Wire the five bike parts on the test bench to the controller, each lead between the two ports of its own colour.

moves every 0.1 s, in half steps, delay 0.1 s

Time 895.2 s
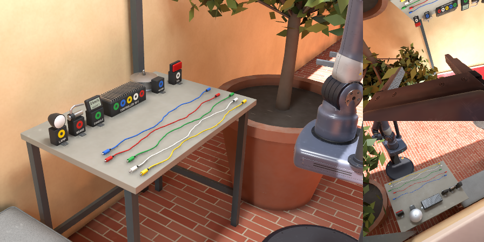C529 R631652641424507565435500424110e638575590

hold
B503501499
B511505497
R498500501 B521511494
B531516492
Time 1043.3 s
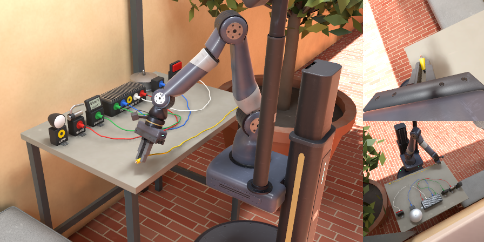C529 R457721565464587466431500572013e535610594

R447468532500536500500
R442474533500536502500
R440480534500538502500
R440484534500536502500
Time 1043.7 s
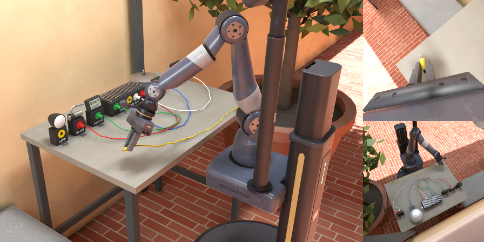C529 R445714572455586477453500588013e535610594

R440486534501538502500
R440488534501538502500
R438492534500536502500
R437494536500536502500
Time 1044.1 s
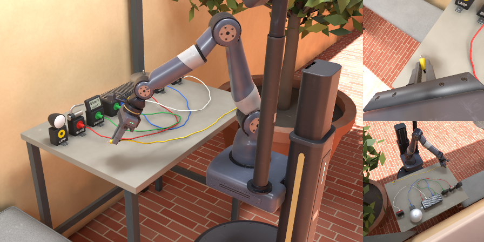C529 R432711579450586490479499598013e528612594

R440494534500536502500
R440494534499538504500
R440498534500538502500
R440500534500536502500
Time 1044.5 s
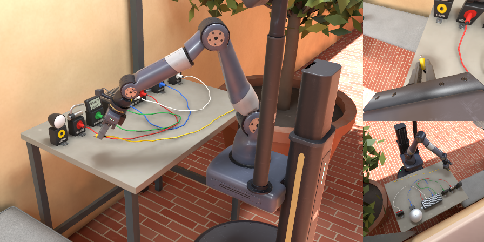C529 R418710587448585503506499600013e519617593

R440500534500536502500
R439500536500536502500
R439500536501536502500
R441502537501536502500
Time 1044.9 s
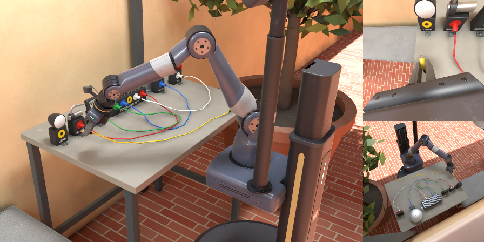C529 R404710594451585517533500595013e508624592

R441504537500536502500
R443504537500530502500
R449504533501520502500
R460502527
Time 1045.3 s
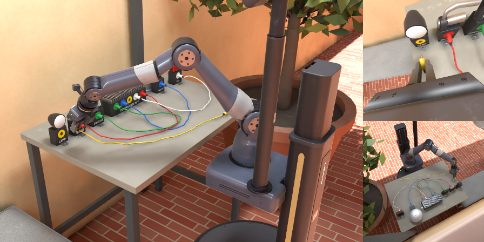C529 R391711602456585529555500583013e496634592

R472502520500502502500
R487500511
hold
R502496500
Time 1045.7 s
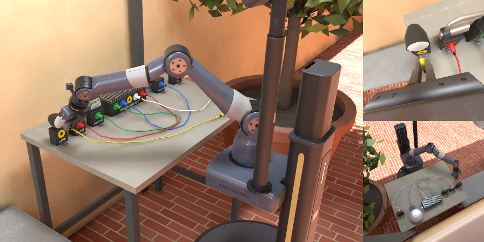C529 R384712607457585531559501581013e490640594

hold
R502500500
R500516502
R497534503499500498500
R497540505497500497500
